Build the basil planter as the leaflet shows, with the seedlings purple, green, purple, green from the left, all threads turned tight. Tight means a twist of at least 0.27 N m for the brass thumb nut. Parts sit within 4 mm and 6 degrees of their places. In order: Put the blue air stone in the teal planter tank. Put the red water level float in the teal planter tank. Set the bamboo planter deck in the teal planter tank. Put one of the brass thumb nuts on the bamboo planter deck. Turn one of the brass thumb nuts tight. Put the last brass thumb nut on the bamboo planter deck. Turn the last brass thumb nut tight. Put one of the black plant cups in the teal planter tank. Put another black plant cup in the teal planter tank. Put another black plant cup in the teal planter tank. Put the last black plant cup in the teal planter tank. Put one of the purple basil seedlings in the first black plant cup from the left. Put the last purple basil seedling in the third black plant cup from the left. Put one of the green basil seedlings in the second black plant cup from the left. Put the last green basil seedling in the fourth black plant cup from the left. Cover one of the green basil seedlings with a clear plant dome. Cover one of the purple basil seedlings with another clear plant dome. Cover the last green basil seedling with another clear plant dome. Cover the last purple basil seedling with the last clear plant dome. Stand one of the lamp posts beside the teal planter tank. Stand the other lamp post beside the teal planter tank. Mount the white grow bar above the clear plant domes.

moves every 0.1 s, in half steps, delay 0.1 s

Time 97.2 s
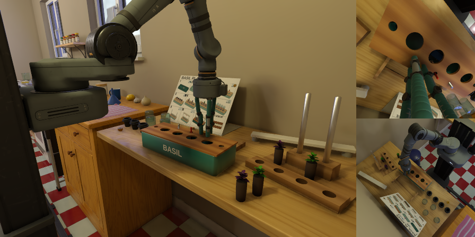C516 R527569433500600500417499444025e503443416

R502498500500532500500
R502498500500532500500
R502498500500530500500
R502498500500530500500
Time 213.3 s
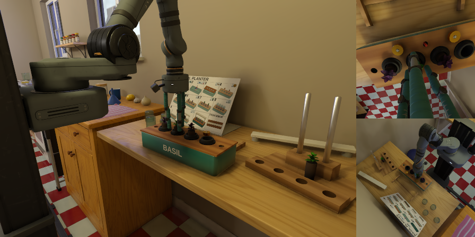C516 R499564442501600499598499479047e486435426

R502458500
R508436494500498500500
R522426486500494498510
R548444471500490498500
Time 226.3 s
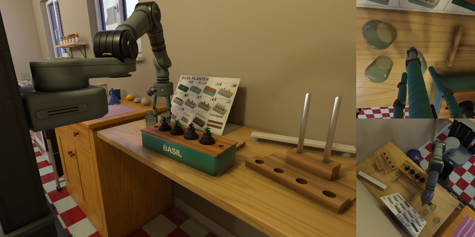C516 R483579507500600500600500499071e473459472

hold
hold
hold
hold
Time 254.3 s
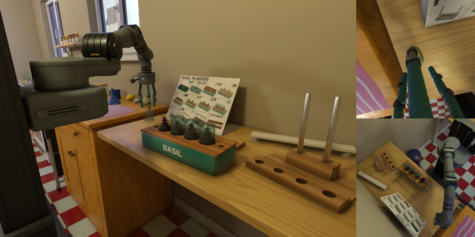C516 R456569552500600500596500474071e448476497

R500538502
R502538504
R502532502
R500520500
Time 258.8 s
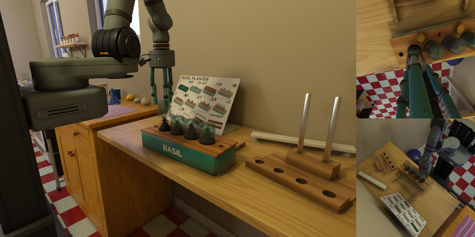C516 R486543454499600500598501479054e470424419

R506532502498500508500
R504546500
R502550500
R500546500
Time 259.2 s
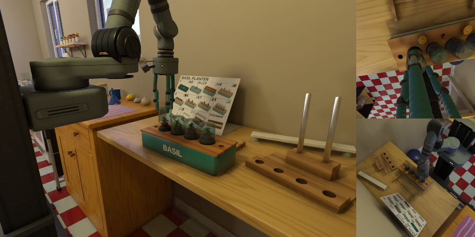C516 R488551454495600499598505479054e475427425

R500534500
R500522500
R500512500
hold
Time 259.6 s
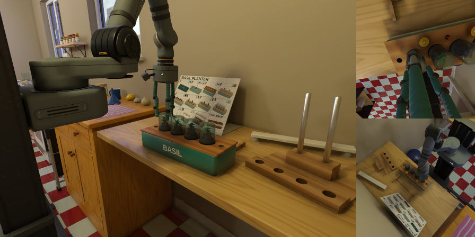C516 R487557454495600500598505479055e478430430

hold
hold
R502500500
hold
hold
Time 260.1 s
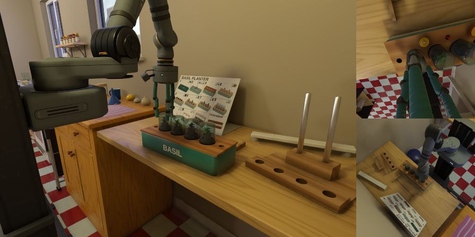C516 R487557454495600500598505479054e478431431

hold
R500500500500500500510
hold
hold
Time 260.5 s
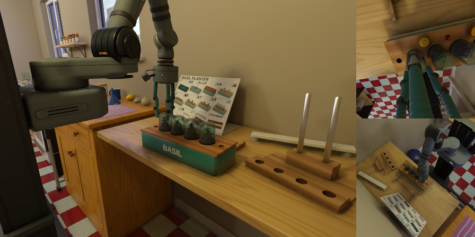C516 R487557454495600499598505479057e478431431

hold
hold
hold
R502480500
R508460500500500500473
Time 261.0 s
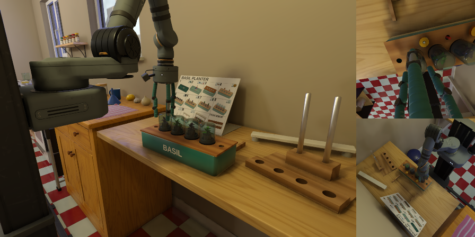C516 R487555454495600499598505479064e477430429

R524444492500504498500
R544442481500508496500
R572454471502512494500
R592470463502516492500
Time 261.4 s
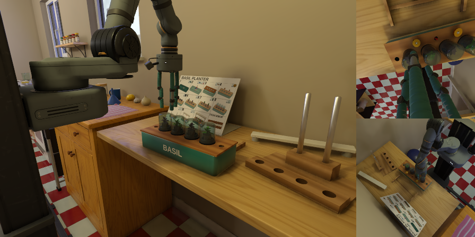C516 R496544451498600501597502474043e476425419

R600476459500518490500
R602476459500518488500
R600476459502518488500
R600476459502516488500
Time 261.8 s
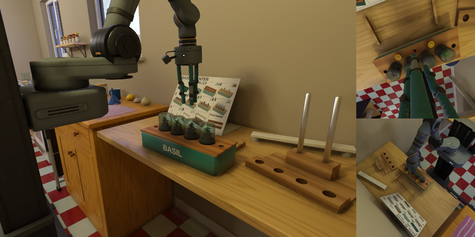C516 R518539442505600502592496462037e481426411

R600476459502516490500
R602476459502518488500
R600476459504518488500
R598476461504516488500
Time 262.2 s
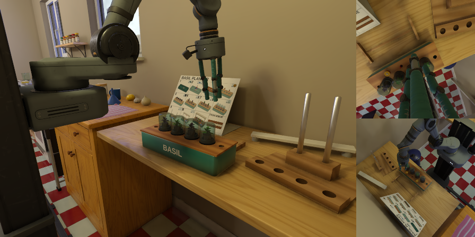C516 R537534434512599502587491452037e486427407

R600476459504516488500
R600476461504516490500
R600476461506516490500
R600476459506518488500
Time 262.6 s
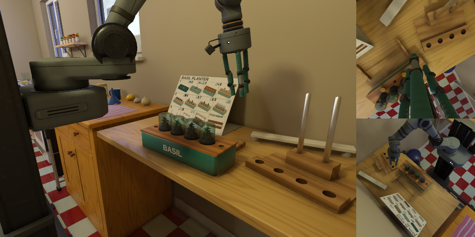C516 R558529425518598504580487441037e494430403

R598474459506518488500
R598474461506516488500
R598476461506516488500
R598476463506516490500
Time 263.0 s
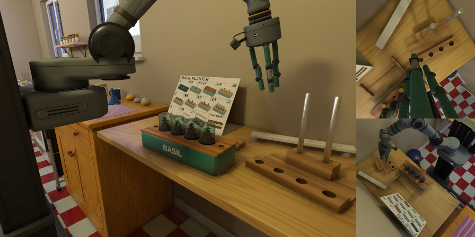C516 R579524416526596505571485431037e503435399

R586478467506514490500
R572482473504512490500
R550486479502508492500
R532490488502504494500
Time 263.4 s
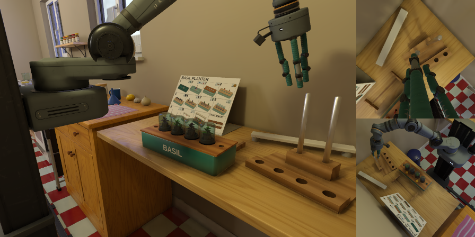C516 R596520409532595506562483423037e513443397

R516494494
hold
hold
hold
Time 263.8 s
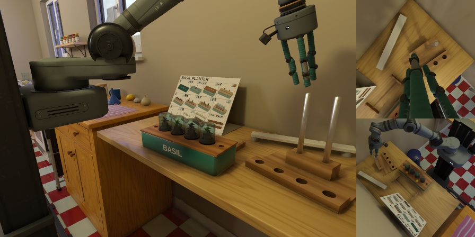C516 R599519407534594506561483423037e515446396

hold
R506516500
R510530500
R514542500
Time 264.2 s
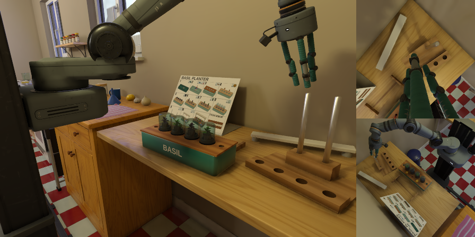C516 R600522408534594506561483423037e516447396

R516544502
R512534502
R508522502
hold
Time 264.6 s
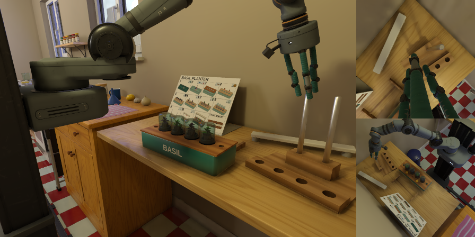C516 R602529408534594506561483423037e519450397

R502502500
hold
R500500500500502500475
hold
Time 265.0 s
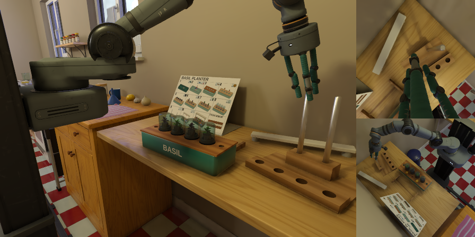C516 R603530408534594506561483422036e519451397

R500500500500500500500
hold
hold
hold
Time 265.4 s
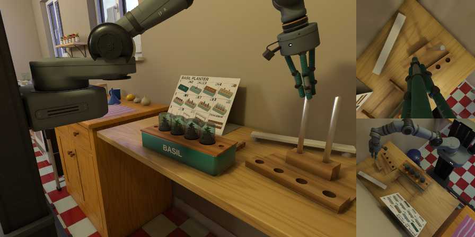C516 R602530408534594506561483422017e519451397

hold
R500500500500500500495
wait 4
R500482500
R500462500
R500446500
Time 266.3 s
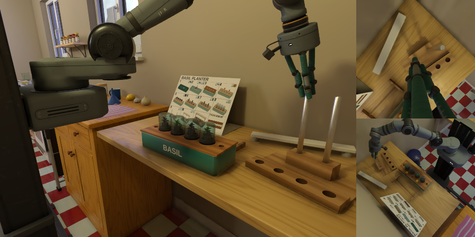C516 R603528408534594506561483422017e519451397

R498444500
R500454500
R500472500
R500488500
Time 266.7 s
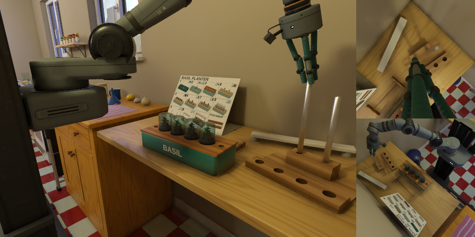C516 R602517408534594506561483422017e519450397

hold
hold
R498478502
R488456506
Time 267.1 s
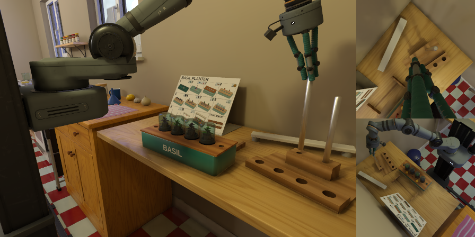C516 R602515408534594506561483422017e519449397

R460450516
R432456529
R412466537e420428503
R400476541500502502500e414434501
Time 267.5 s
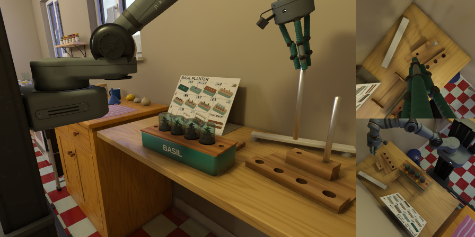C516 R595506411535594506561482422017e511441399

R398484541
R397486543
R397486545
R397484545500502504500
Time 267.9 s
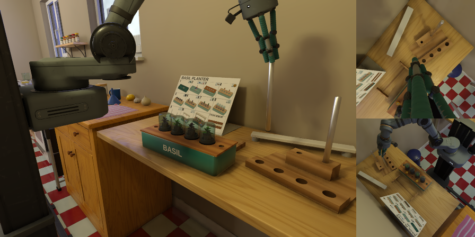C516 R574502421535593506560482422017e491428399

R397484545
R399484545
R399484545
R399484543500502504500
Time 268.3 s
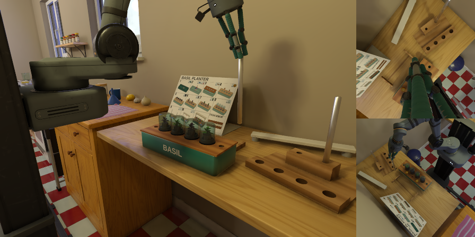C516 R552498431535593506559483421017e474422400

R397484543
R399484545
R399484547
R399484545
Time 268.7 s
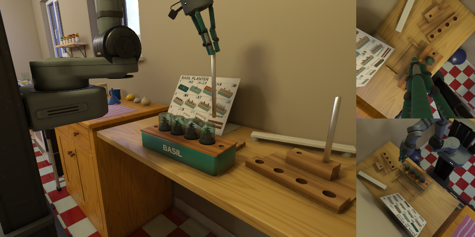C516 R528494441535593506558483421017e456420398

R399482545500502504500
R397482545e480506494
R397484545e504504490
R397484545e522500494
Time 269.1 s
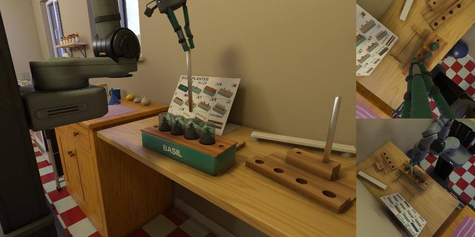C516 R506490451535594505558483420017e451422395

R399486543500502504500e524498510
R399494545e520498526
R403518543e520496536
R414544539e520494540
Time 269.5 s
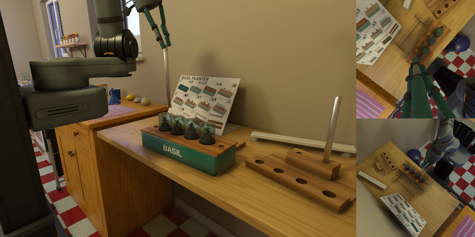C516 R485488461535594505557483420017e456421399

R442562525500502502500e514492536
R468568512e508494528
R486556506500500504500e506498518
R494536502e504500510
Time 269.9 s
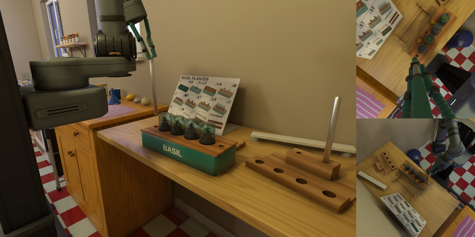C516 R474499465535593505556483419017e458420404

R498516502
hold
R500500500
R500500500
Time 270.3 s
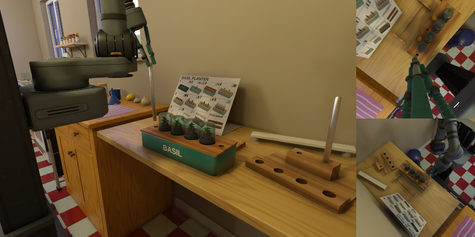C516 R474504465534594505557484419017e458420405

R502502500
R506510496
R512518492500500502500
R514518492500502504500
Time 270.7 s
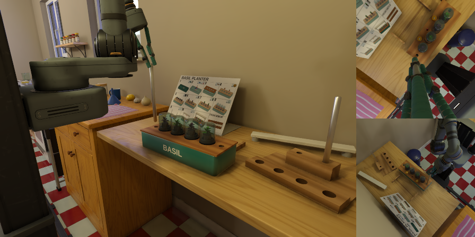C516 R475506465534594505557484419017e458420405

R512512494
R506506496
hold
hold
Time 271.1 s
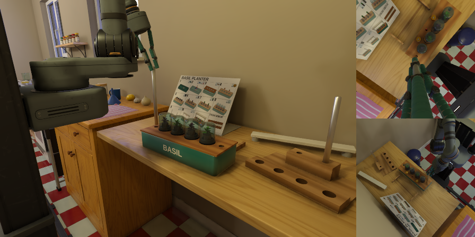C516 R476508464532595505556485419017e459420404

hold
R500500502
R500506502
R500510500
R500510500
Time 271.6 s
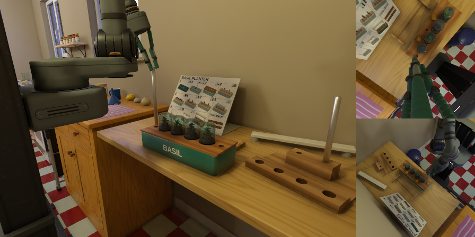C516 R476509464532595505556485419017e459420405

R500510500
R500512500
R500512498
R500500500
